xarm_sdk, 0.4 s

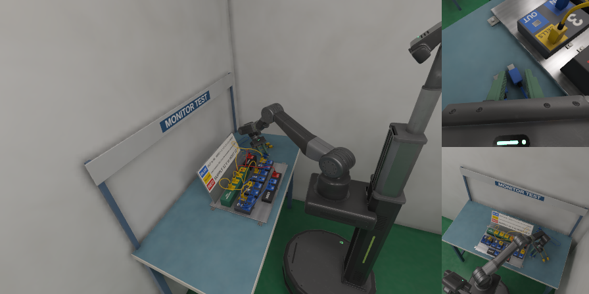R 512 -313 30, -59 36 -72, 55 84 -2, 32. Base. Camera 120 922 920, 44 -73 -52, -88 -45 -13
arm.set_servo_cartesian([512.4, -313.5, 30.0, -178.3, -43.7, 145.8])
arm.set_gripper_position(245)
base.move(0.0, 0.0, 0.0)

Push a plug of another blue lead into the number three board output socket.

arm.set_servo_cartesian([508.9, -311.0, 18.3, -179.9, -43.8, 146.9])
arm.set_gripper_position(0)
